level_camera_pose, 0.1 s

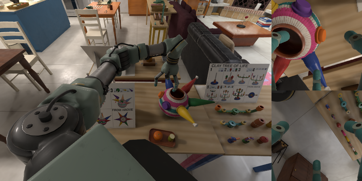R 534 258 194, 0 100 -1, 92 1 39, 110, tips 0 -63 147, 55 31 147, -54 31 147. L 184 491 511, -3 100 -5, -99 -4 -12, 109, tips 0 63 147, 54 -31 147, -54 -31 147. Base. Head 43 47. Camera 721, 0 73 68, 100 0 0
R634564299500600499592501539110t500500500i500500500m500500500 L546623378497600495401496488109t500500500i500500500m500500500 B500500500 E500500

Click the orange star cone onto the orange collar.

R633564299500600499592501539110t500499500 L523623385493599491401494513110t500501500m499500500
